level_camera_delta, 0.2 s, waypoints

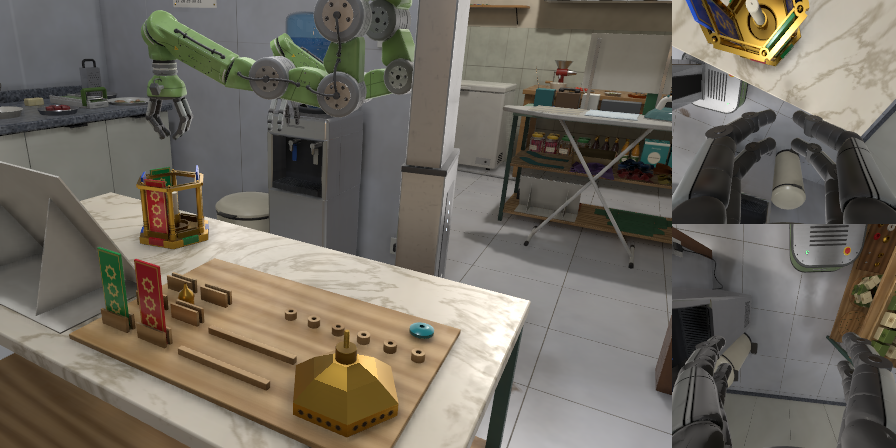R -172 314 1812, 0 100 0, -33 0 -94, 126, tips 18 -74 147, 18 74 147, -18 74 147, -18 -74 147. L -427 267 1353, 1 100 2, -100 1 8, 18, tips 18 17 147, 18 -17 146, -18 -17 146, -18 17 146. Base. Camera 1315, 1 35 94, 100 -3 0

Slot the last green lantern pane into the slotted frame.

R500500500500500500500 L491493443499488500499t500500500i500501500m500500500r500500500 B500500500
